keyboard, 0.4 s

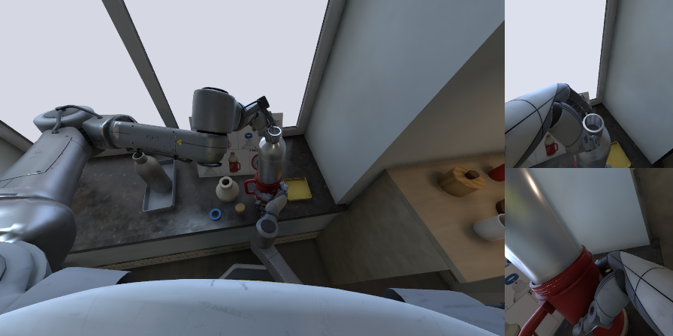R 69 669 385, -35 44 83, 92 0 38, 94, tips 9 -6 133, 26 106 136, 7 104 136, -10 103 133. L 58 369 396, 58 81 0, 0 0 -100, 35, tips 14 -23 134, 25 -74 136, 6 -73 135, -11 -46 60. Base. Head 3 54. Camera 769, 0 81 58, 100 0 0

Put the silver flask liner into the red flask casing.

R> x15 thumb 0 1 0 ring 0 1 -1 L> f70 x15
